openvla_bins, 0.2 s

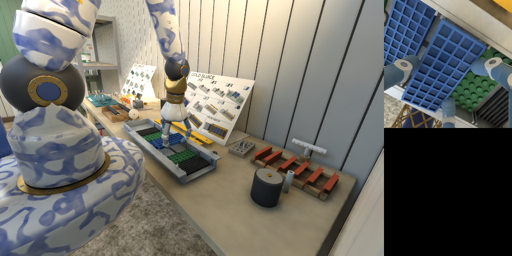R -72 43 639, -11 88 46, 63 42 -65, 65, tips 0 -45 147, 33 20 146, -32 20 147. Base. Camera 348, 4 -92 -38

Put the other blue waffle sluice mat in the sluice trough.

127 130 130 128 128 128 89 128 128 128 128 128 128 128 128 128 128 128 128
